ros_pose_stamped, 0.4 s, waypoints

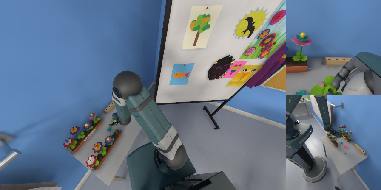R 441 262 210, -2 38 -93, 100 7 0, 6, tips 18 31 107, 18 61 109, 6 44 67. Base. Camera 15 148 962, 64 -21 -74, -32 -95 0
pose: {position: {x: 0.4411, y: 0.2616, z: 0.2095}, orientation: {x: -0.669, y: -0.718, z: -0.132, w: 0.139}}
gripper: {position: 0.0063}
thumb: {thumb_x: 0.0181, thumb_y: 0.0311, thumb_z: 0.1068}
index: {index_x: 0.0179, index_y: 0.0606, index_z: 0.1086}
middle: {middle_x: 0.0062, middle_y: 0.0442, middle_z: 0.0668}
base: {forward: 0.0000, left: 0.0000, turn_left: 0.000}

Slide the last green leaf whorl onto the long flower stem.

pose: {position: {x: 0.4276, y: 0.2661, z: 0.2060}, orientation: {x: -0.661, y: -0.726, z: -0.122, w: 0.142}}
gripper: {position: 0.0031}
thumb: {thumb_x: 0.0180, thumb_y: 0.0324, thumb_z: 0.1056}
index: {index_x: 0.0183, index_y: 0.0567, index_z: 0.1067}
middle: {middle_x: 0.0062, middle_y: 0.0443, middle_z: 0.0675}
